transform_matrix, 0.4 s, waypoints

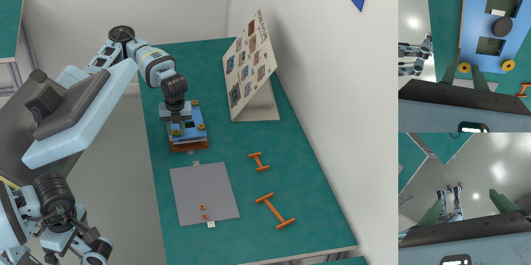R 328 -281 347, 0 0 -100, 0 -100 0, 110. L 332 416 88, 0 0 -100, 93 37 0, 36. Base. Camera 785 -789 1337, -21 68 -70, 96 29 0
right matrix: 1.000 0.000 0.001 0.328 0.000 -1.000 0.000 -0.281 0.001 0.000 -1.000 0.347; gripper: 0.110
left matrix: -0.374 0.927 0.001 0.332 0.927 0.374 -0.001 0.416 -0.001 0.001 -1.000 0.088; gripper: 0.036
base: 0.000 0.000 0.000

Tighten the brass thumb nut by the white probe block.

left matrix: -0.374 0.927 0.001 0.332 0.927 0.374 -0.001 0.416 -0.001 0.001 -1.000 0.089; gripper: 0.000
